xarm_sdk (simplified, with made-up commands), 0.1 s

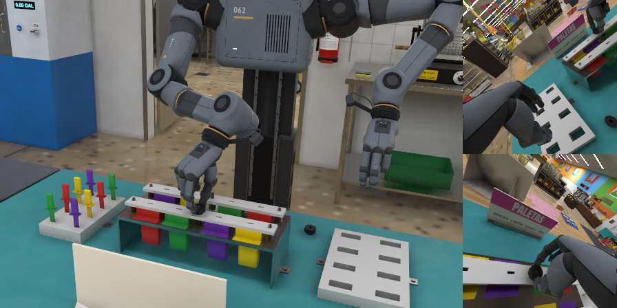R 635 -26 147, 1 -1 -100, 84 -54 1, 9, tips 11 28 122, 25 63 124, 6 45 63, -14 42 56. L 460 337 196, 1 1 -100, -100 7 0, 44, tips 17 -17 124, 26 -77 125, 6 -77 125, -13 -40 67. Base. Camera 1538 260 622, -91 -22 -35, -25 97 4
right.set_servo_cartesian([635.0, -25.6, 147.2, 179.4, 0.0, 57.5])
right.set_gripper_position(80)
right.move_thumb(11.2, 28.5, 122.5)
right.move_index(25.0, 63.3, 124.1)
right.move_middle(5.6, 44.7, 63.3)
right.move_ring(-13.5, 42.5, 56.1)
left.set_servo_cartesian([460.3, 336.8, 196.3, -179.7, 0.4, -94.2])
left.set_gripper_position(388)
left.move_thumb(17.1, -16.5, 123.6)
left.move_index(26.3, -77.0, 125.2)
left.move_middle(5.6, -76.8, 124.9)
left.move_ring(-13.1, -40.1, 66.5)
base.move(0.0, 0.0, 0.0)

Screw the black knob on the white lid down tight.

right.set_servo_cartesian([634.7, -26.3, 147.1, 179.4, -0.1, 58.5])
right.set_gripper_position(0)
right.move_thumb(25.6, 55.6, 112.4)
right.move_index(23.1, 38.0, 112.7)
right.move_ring(-13.4, 42.1, 56.4)
left.set_servo_cartesian([459.8, 336.3, 196.7, -179.7, 0.5, -94.2])
left.set_gripper_position(391)
left.move_thumb(17.2, -16.6, 123.6)
left.move_index(26.3, -76.8, 125.1)
left.move_middle(5.6, -77.0, 124.4)
left.move_ring(-13.3, -40.2, 65.9)
